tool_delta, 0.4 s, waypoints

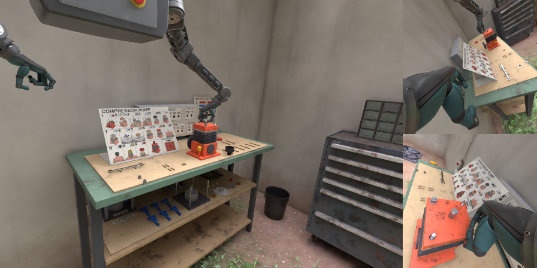R 41 228 1215, 0 100 -1, -100 0 -8, 3, tips 18 34 106, 18 59 107, 7 45 64, -10 42 57. L -643 63 790, 1 100 0, -54 0 -84, 30, tips 15 -16 107, 16 -78 108, 6 -44 74, -10 -40 66. Base. Camera 425, 2 24 97, 100 -6 0

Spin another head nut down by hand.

R499498500500500605498t500505498i501496498m500500500r500501500 L499500500500500500501t500500500i500501500m500500500r500500499 B500500500
